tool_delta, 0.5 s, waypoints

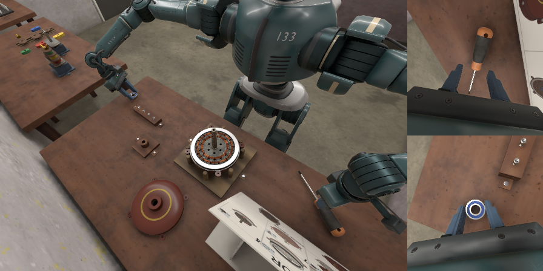R -397 604 683, 46 89 -8, -17 0 -99, 39. L 304 547 142, 11 99 5, -96 12 -25, 50. Base. Camera 623, -7 82 57, 100 8 0

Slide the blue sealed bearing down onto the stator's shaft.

R522508483500499500461 L500500500500500500500 B500500500
